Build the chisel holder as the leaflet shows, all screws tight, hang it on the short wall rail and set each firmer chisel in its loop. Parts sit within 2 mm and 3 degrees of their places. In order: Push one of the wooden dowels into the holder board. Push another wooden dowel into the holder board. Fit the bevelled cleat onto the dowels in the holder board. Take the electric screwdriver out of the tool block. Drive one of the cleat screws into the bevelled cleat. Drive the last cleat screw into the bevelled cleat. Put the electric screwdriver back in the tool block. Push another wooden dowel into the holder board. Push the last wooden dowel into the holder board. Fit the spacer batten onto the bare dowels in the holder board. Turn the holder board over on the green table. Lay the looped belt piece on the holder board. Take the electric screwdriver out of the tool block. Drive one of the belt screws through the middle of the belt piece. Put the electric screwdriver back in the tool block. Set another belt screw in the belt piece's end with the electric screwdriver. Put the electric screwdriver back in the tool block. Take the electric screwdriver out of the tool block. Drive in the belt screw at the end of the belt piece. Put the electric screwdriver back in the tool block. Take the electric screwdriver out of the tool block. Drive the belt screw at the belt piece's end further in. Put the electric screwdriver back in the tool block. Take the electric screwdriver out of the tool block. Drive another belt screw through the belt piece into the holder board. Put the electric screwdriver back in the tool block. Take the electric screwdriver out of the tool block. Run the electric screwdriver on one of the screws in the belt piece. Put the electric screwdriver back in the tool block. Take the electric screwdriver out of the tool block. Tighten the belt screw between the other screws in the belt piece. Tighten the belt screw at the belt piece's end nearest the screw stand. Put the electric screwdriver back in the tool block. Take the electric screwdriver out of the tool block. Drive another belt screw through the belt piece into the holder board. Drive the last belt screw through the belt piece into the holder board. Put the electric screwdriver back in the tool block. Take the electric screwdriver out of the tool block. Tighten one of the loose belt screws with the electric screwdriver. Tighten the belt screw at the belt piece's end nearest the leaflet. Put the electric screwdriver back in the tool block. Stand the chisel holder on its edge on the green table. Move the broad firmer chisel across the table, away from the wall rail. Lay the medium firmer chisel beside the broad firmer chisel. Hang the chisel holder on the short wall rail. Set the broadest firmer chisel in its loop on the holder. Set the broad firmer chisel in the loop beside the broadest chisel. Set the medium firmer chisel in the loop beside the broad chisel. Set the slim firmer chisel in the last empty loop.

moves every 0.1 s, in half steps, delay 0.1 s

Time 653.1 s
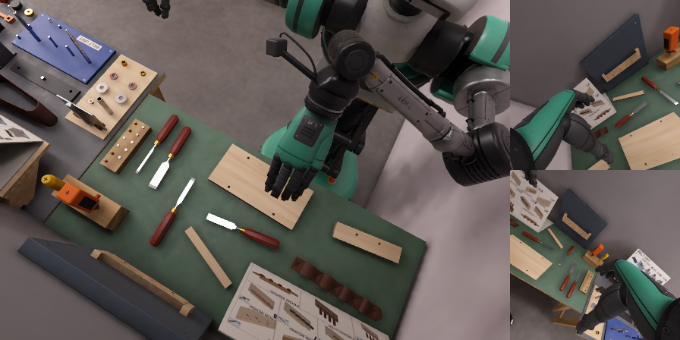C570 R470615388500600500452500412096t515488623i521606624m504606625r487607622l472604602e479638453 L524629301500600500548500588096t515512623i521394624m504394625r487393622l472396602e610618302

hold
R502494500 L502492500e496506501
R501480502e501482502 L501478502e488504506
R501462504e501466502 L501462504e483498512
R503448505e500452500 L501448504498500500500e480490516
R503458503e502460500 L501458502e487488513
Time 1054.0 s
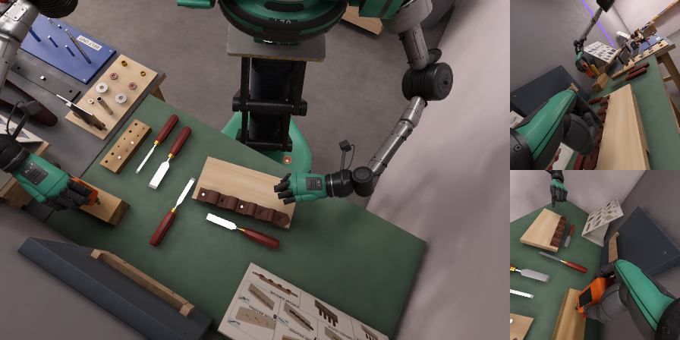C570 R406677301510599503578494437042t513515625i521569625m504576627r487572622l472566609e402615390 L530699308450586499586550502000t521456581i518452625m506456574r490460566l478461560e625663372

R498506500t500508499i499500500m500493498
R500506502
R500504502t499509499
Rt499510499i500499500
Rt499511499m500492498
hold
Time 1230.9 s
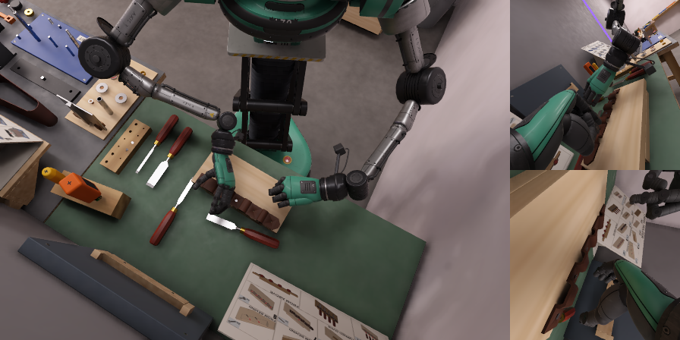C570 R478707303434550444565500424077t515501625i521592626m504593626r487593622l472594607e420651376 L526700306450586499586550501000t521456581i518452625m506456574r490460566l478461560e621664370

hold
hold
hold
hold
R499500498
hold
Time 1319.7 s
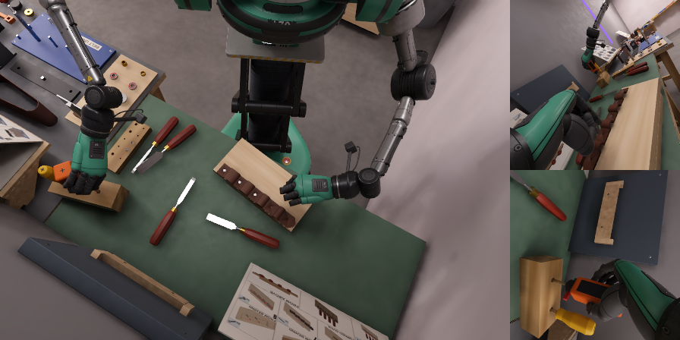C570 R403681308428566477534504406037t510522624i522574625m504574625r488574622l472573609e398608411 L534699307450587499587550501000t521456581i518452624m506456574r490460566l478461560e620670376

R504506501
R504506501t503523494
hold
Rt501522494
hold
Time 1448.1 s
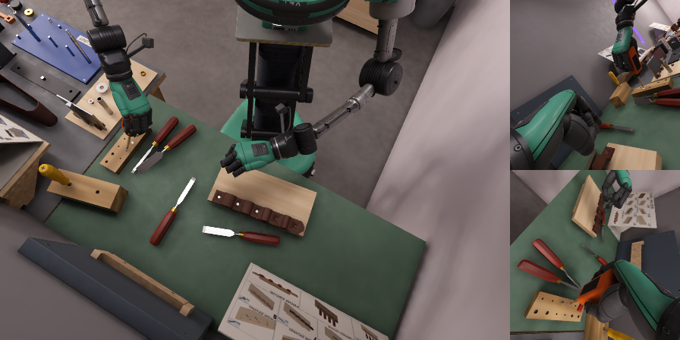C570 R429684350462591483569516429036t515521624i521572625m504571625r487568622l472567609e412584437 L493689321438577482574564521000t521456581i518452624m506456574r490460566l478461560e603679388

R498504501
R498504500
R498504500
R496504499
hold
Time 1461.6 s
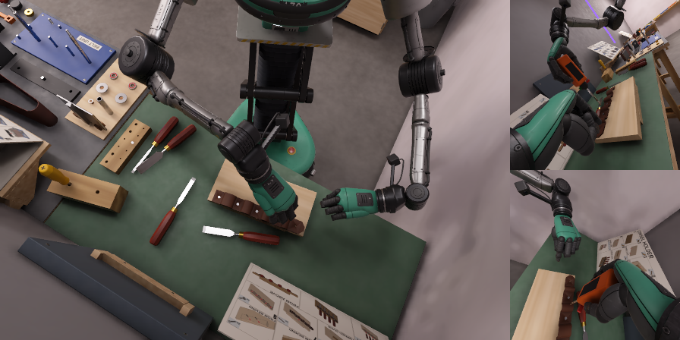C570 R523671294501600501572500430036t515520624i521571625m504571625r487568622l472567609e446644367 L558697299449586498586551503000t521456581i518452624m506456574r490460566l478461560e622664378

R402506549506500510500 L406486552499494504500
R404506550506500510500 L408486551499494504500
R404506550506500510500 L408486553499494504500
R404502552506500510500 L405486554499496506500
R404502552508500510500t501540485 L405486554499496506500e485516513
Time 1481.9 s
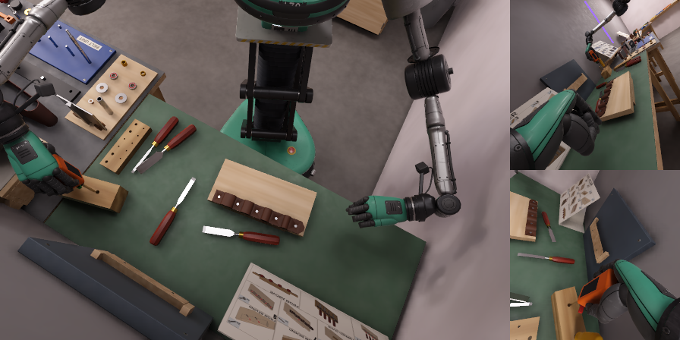C570 R402669306504600499551497414036t512520624i521571625m504572626r487569622l472567609e409628406 L578699293450587499587550502000t521456581i518452624m506456574r490460566l478461560e622658372

R500496500
hold
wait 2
R500500500
R500502500502500499500
R500508500
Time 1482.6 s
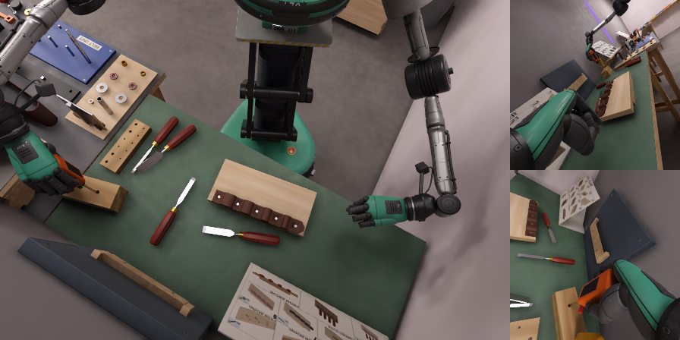C570 R402670306505600499551496414036t512520624i521571625m504572626r487569622l472567609e409628406 L578699293450587499587550501000t521456581i518452624m506456574r490460566l478461560e622658372

R502510500
R501512502
R500510502
R500506502
hold
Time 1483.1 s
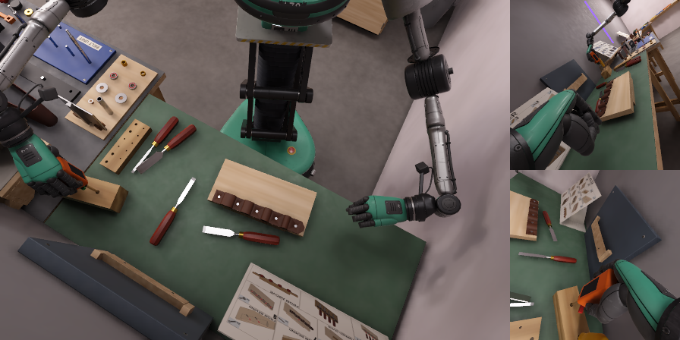C570 R402673307506600500551497414036t512520624i521571625m504572626r487569622l472567609e409629405 L578699293450587499587550502000t521456581i518452624m506456574r490460566l478461560e622658372

hold
hold
R500518500
R500540500
R502552500
R500548500
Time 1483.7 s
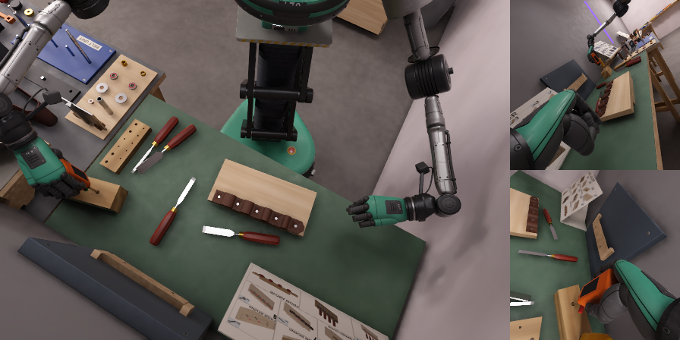C570 R402678307506600500551497414036t512520624i521571625m504572626r487569622l472567609e409631405 L578699293450587499587550502000t521456581i518452624m506456574r490460566l478461560e622658372

R502538500
R500524500
R500508500
hold
R501498502
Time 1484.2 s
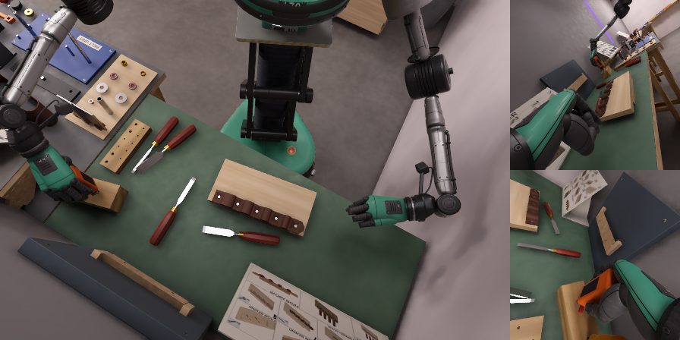C570 R402687306506600500551497414036t512520624i521571625m504572626r487569622l472567609e410634404 L578699293450587499587550502000t521456581i518452624m506456574r490460566l478461560e622658372

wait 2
R500500500t502530491i499483495m500489496r501495499
Rt501511498i500494499m500496499r500498500
Rt500499500i500501500m500501500r500501500l500501500
Rt500499500i500501500m500501500r500501500l500502500
Rt500499500i500502500m500502500r500502500l500503500
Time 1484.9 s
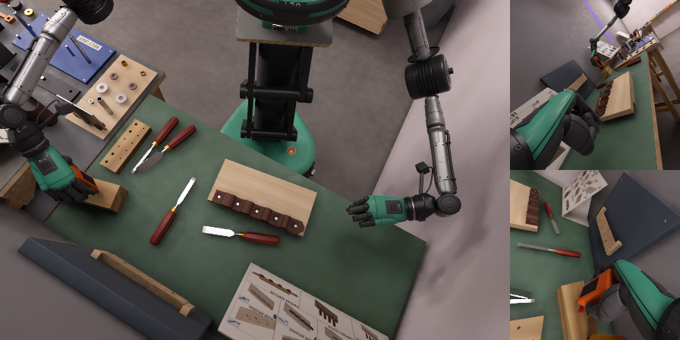C570 R402687306506600500551497414039t512518624i522572626m504573626r487570622l472567609e410634404 L578699293450587499587550501000t521456581i518452624m506456574r490460566l478461560e622658372

Rt500499500i500502500m500502500r500503500l500503500
Rt500495500i500505500m500505500r500507500l500507500
Rt502491500i500510500m500510500r501512499l500514500
Rt502488500i499514500m500514500r501514500l500519500
Rt502490500r501512500
Rt501495500r500507500
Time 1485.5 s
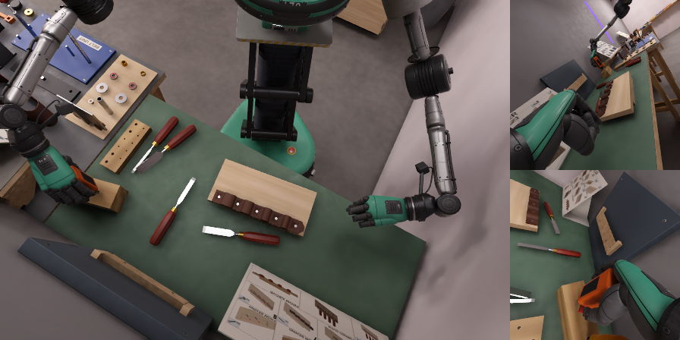C570 R402687306506600500551497414060t513509624i521584626m504584626r487583622l472585610e410634404 L578699293450587499587550501000t521456581i518452624m506456574r490460566l478461560e622658372

Rl501501499
Rl500502499
hold
hold
R500476500t501496501i500504500m500504500r500504500l499507498
R500456500497500503500
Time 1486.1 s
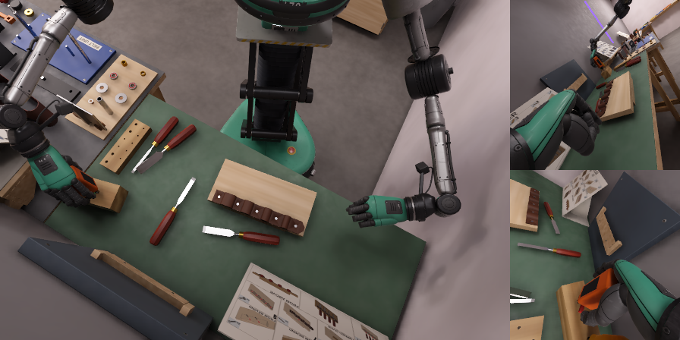C570 R402687306506600500551497414070t514504624i521589626m504590626r487590622l473588610e410634404 L578699293450587499587550501000t521456581i518452624m506456574r490460566l478461560e622658372

R501458502491500514500t500497500
R503476505485502527500
R505488505480502532500
R505492505480500534500
R505494505480500534500
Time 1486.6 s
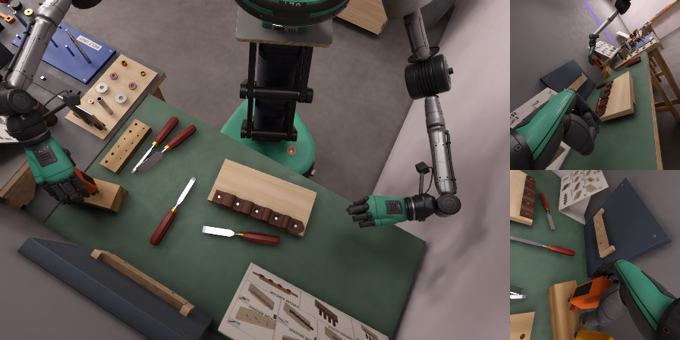C570 R402679306489599490551497414078t515500624i521593626m504593626r487594622l472593608e407627412 L578699293450587499587550501000t521456581i518452624m506456574r490460566l478461560e622658372

R505496503480502532500
R505496503478502532500
R505498503480500532500
R505496503480500534500
R505498503480500534500
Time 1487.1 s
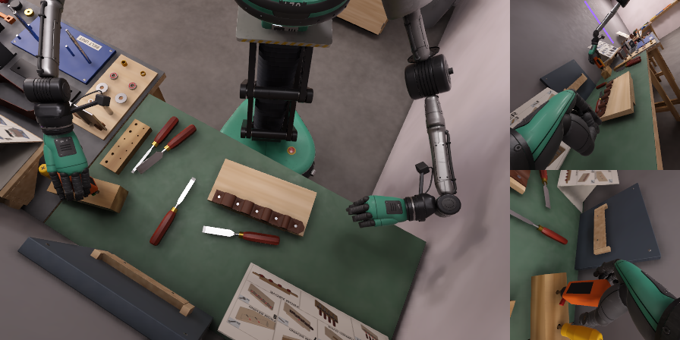C570 R402678307460588474551497414078t515500624i521593626m504593626r487594622l473593608e405619422 L578699293450587499587550501000t521456581i518452624m506456574r490460566l478461560e622658372

R505502503480500534500
R505504503480502534500
R505504503480502534500
R506504501478500534500
R505506503478500534500
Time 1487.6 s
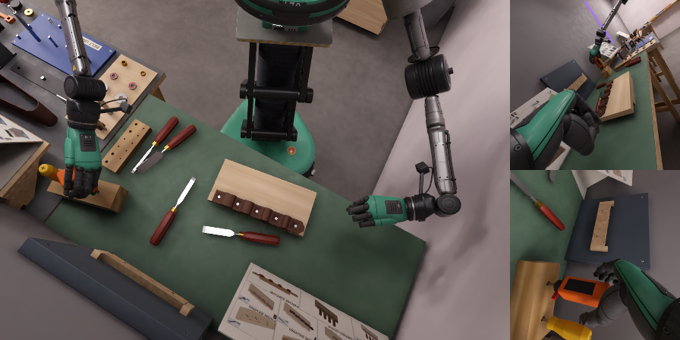C570 R403678307436566460551497414078t515500624i521593626m504593626r487594622l473593608e404616424 L578699293450587499587550501000t521456581i518452624m506456574r490460566l478461560e622658372

R505506503480502534500
R504504501480502534500
R506506501480500534500
R505506503477500536500
R503508503480500534500
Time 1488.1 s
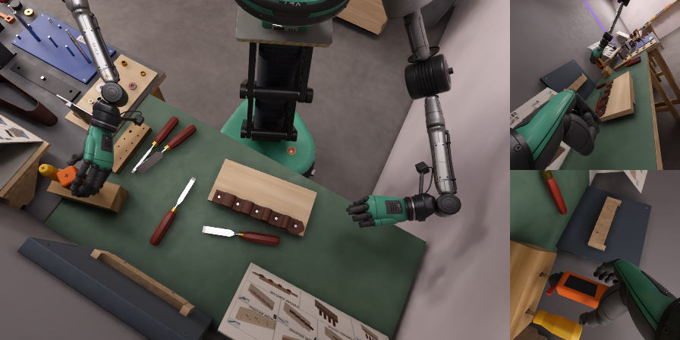C570 R403678307420536451551497414078t515500624i521593626m504593626r487594622l473593608e405621423 L578699293450587499587550501000t521456581i518452624m506456574r490460566l478461560e622658372

R499512498486494532500
R494516490494486527500
R488522483503476521500
R480522479513470515500
R476524478518468512500
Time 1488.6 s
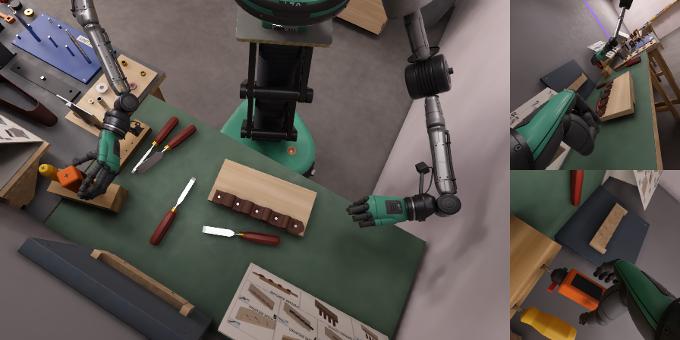C570 R403681305420510441559503420078t515500624i521593626m504593626r487594622l473593608e406627421 L578699293450587499587550502000t521456581i518452624m506456574r490460566l478461560e622658372

R477522476518468512500
R477524474518468512500
R479524477516472510500
R485518486511484507500
hold
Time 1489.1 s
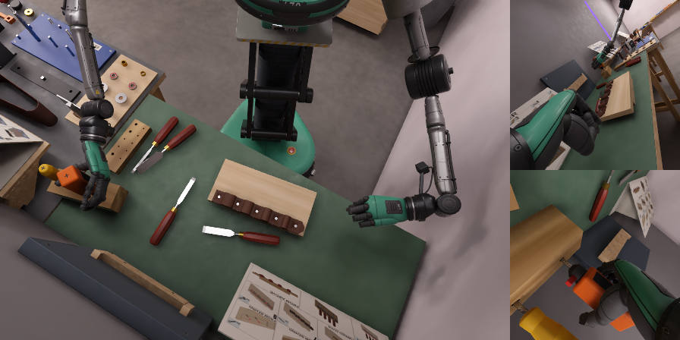C570 R398687298438512423578521441078t515500624i521593626m504593626r487594622l473593608e406628420 L578699293450587499587550502000t521456581i518452624m506456574r490460566l478461560e622658372

R500500500502498500500
hold
R500498500
hold
hold
R493498494
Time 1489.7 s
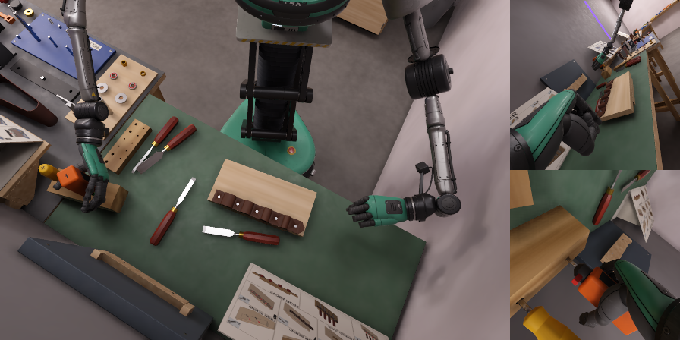C570 R397689298440513421579524444078t515500624i521593626m504593626r487594622l473593608e406629420 L578699293450587499587550501000t521456581i518452624m506456574r490460566l478461560e622658372

R488500489e502502490
R487500485
R489500487
R491502494
R497500497
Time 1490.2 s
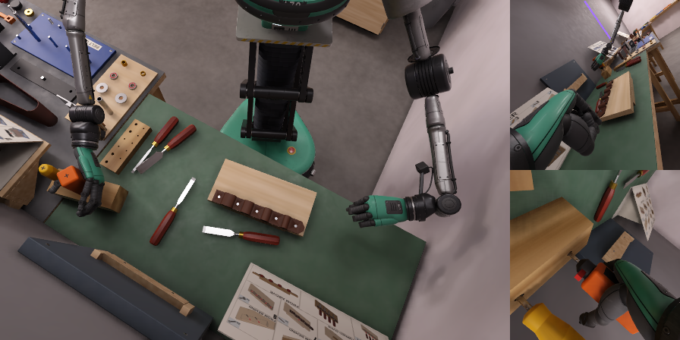C570 R394689295440514421579524444078t515500624i521593626m504593626r487594622l473593608e407630418 L578699293450587499587550501000t521456581i518452624m506456574r490460566l478461560e622657372

hold
hold
Ri500493500m500493500r500492500l499499500
Ri501482500m500485500r500483500l495494502
Ri503491502m498490503r497488502l497483504
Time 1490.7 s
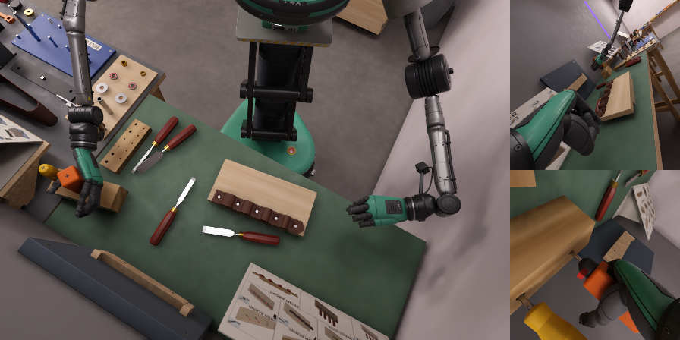C570 R394689295440513421579524444076t515500624i521591626m504592626r487592622l472592608e407630418 L578699293450587499587550501000t521456581i518452624m506456574r490460566l478461560e622657372

Ri502482498m499483496r498483498l498483503
Ri501482497m501483496r500483497l500483502
Ri500482497m502483495r502483496l503484500
Ri500483494m501484493r502484494l505485498
Ri499484493m500485492r502485493l506486497
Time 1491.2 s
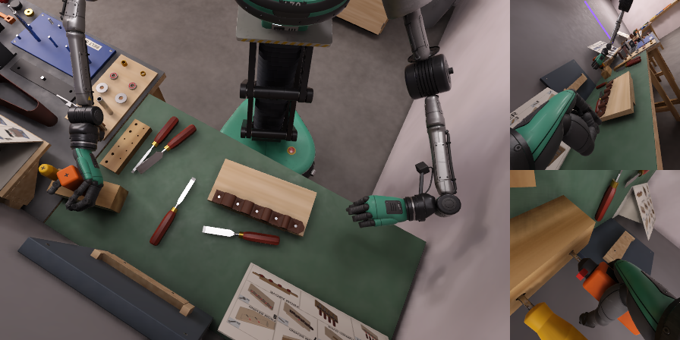C570 R394689295440513421579524444050t515500624i523563624m505565623r486564620l471564613e407630418 L578699293450587499587550501000t521456581i518452624m506456574r490460566l478461560e622657372

Ri497485492m500486491r502486492l506486496
Rt500501500i497486491m500487490r502487491l505488495
Ri498486490m501488489r502487490l503491496
hold
Ri500493493m501493491r501493491l498506501
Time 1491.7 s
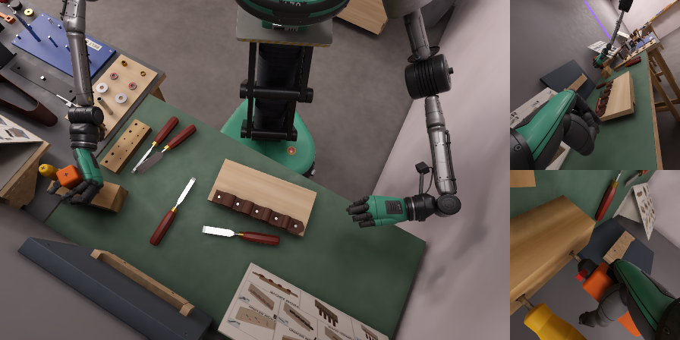C570 R394689295440513421579524444027t515500624i520541612m505542607r490541606l479542607e407631418 L578699293450587499587550502000t521456581i518452624m506456574r490460566l478461560e622657372

Ri499493492m500491488r501490488l500503500
Ri498490489m500492487r501491488l504495496
Ri497490488m500493487r501492488l505490493
Ri496491488m500496489r501495488
Ri495492488m500497490r500497491l503495495
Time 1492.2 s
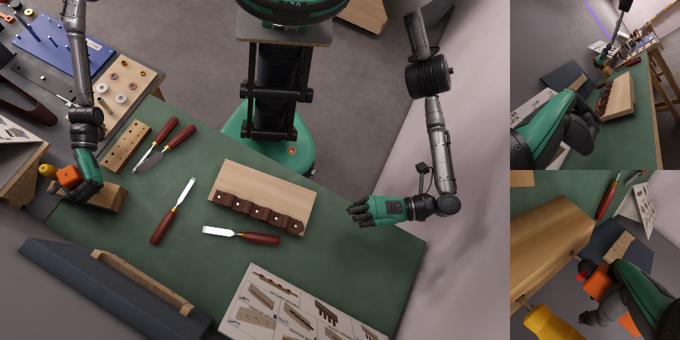C570 R394689294440513421579523443017t516500624i519533602m506530589r491526589l480538603e407631417 L578699293450587499587550502000t521456581i518452624m506456574r490460566l478461560e622657372

Ri497492487m500496488r501496489l503497495
Ri497492490m500496487r501495487l503497496
hold
hold
Rl503498495
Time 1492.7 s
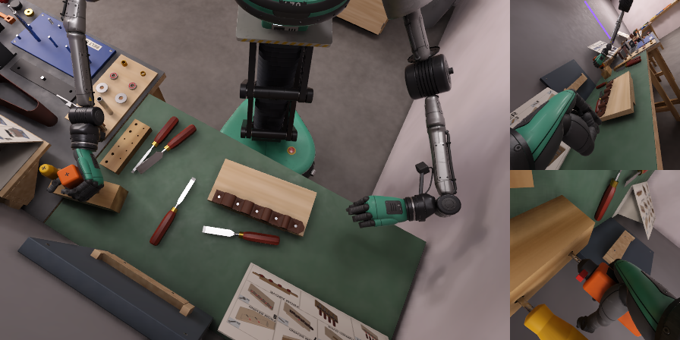C570 R394689295440513421579523443022t517493623i518532598m505528586r492525584l481532597e407631417 L578699293450587499587550502000t521456581i518452624m506456574r490460566l478461560e622657372

R500500502t500509502r501496489
R500510502t499509502l503498495
R500518502t498508502i497492491l503497494
Rl503495493
Rt500510502l503494491
hold
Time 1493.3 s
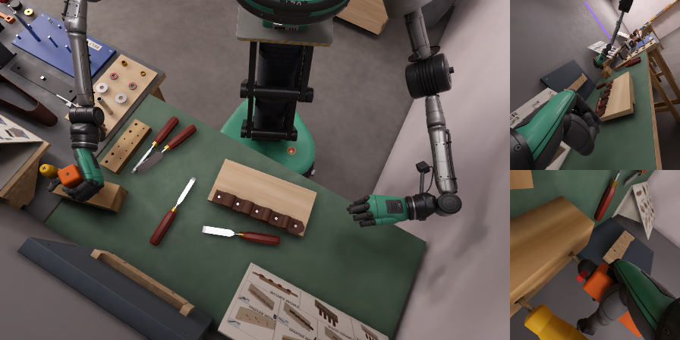C570 R394689295440514421579523443024t516491622i518532598m505528586r492525584l481530591e407631417 L579699294450586499586550501000t521456581i518452624m506456574r490460566l478461560e622657372

hold
hold
hold
R500522502
R500526502t497507501
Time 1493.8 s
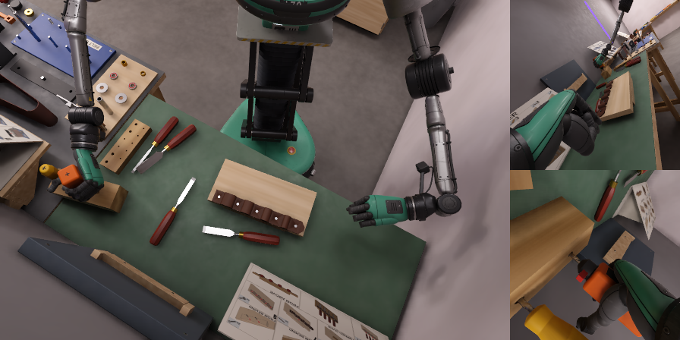C570 R394689294440515421579523443022t518493622i518532598m505528586r492525583l481528589e407631417 L579699294450586499586550501000t521456581i518452624m506456574r490460566l478461560e622657372

Rt498507502
R497526503
hold
hold
R499526504
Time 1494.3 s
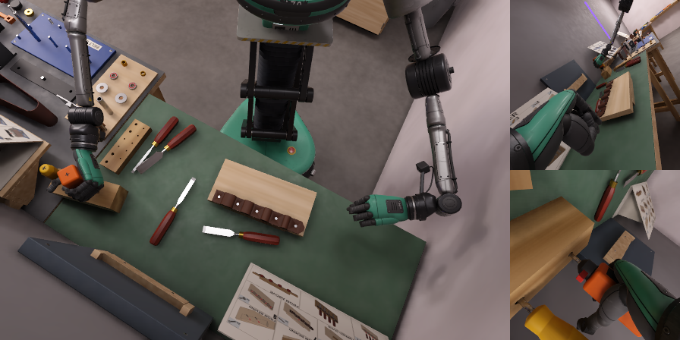C570 R394689294440515422579523444023t517492622i518532597m505528585r492525583l481528589e407631417 L579699294450586499586550501000t521456581i518452624m506456574r490460566l478461560e622657372

hold
hold
R499518504
R499508504
R500502502
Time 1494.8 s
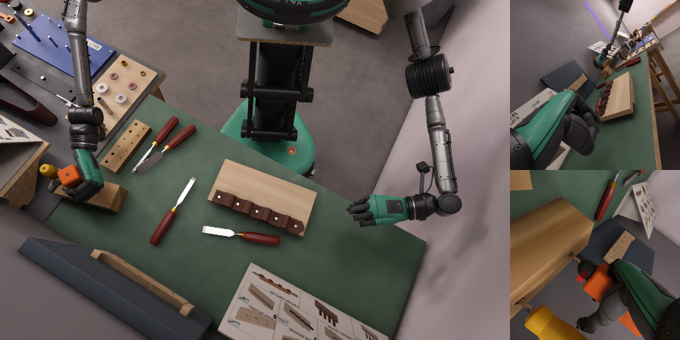C570 R394689294440515422579523444023t517492622i518532598m505528585r492525583l481528589e407631417 L579699294450586499586550501000t521456581i518452624m506456574r490460566l478461560e622657372

R500498502
R500496502
hold
hold
hold
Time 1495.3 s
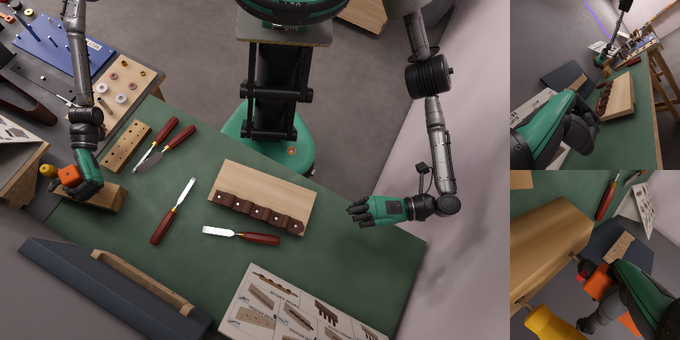C570 R394689295440514421579523444024t517491622i518532598m505528585r492525583l481528589e407631418 L578699293450587499587550502000t521456581i518452624m506456574r490460566l478461560e622657372

hold
R500480502
R500462502
R498452500
R498450500
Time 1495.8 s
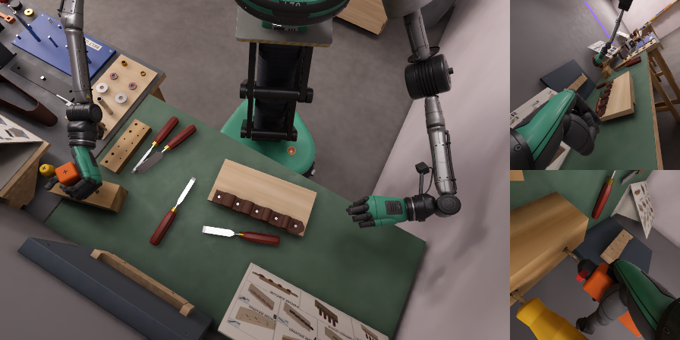C570 R394685295440514421579523443023t518492623i518532598m505528585r492525583l481528589e406629419 L578699293450587499587550502000t521456581i518452624m506456574r490460566l478461560e622657372

R500446500
R500440500
R500438502
R500440502
R502460500
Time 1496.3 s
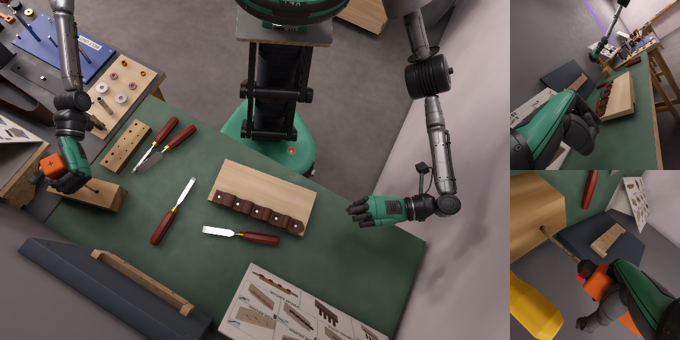C570 R394671295440513421579524443022t518493623i518532598m505528585r492525583l481528589e405622422 L578699293450587499587550501000t521456581i518452624m506456574r490460566l478461560e622657372

hold
hold
hold
hold
hold
R531500497500500498500
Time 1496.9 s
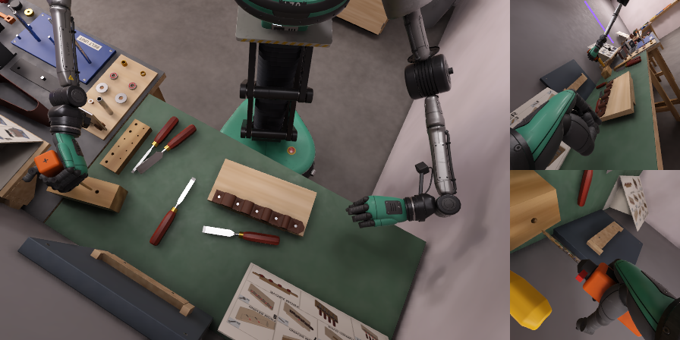C570 R394668295440513421579524444024t517491622i518532598m505528585r492525583l481528589e405619423 L578699293450587499587550502000t521456581i518452624m506456574r490460566l478461560e622657372

R563502494
R582502490
R591502490
R603502491
R607502490
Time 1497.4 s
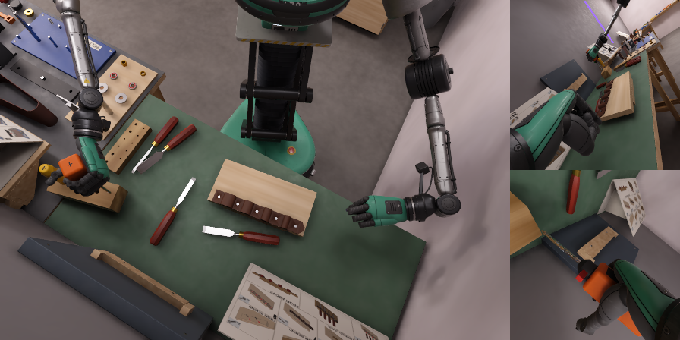C570 R409668292440513421579523443024t518492622i518532598m505528585r492525583l481528589e405622420 L578699293450587499587550502000t521456581i518452624m506456574r490460566l478461560e622657372

R607500488500500498500
R608502486
R610502486
R610502486e522540448
R610502486e528540443
